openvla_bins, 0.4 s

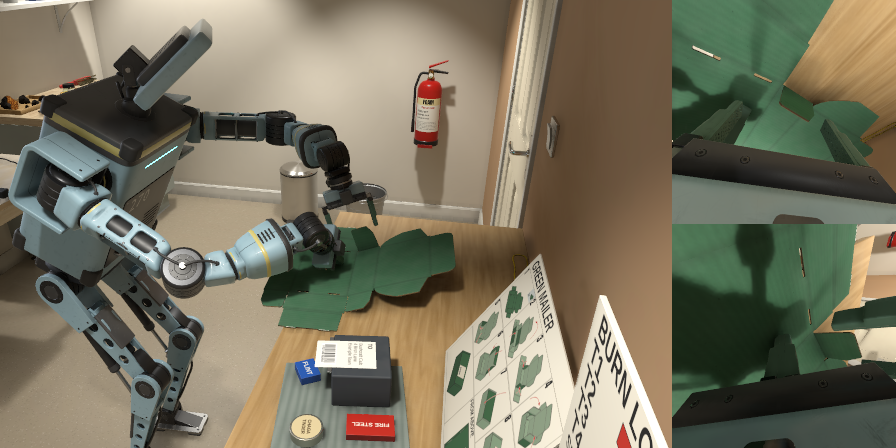R 8 98 1469, 34 39 86, 16 -92 36, 0. L 52 11 1496, 29 93 21, 95 -31 5, 110. Base. Camera 1605, 0 -89 -45

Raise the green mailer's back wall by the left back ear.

128 128 128 128 128 128 1 138 127 126 163 163 165 255 128 128 128
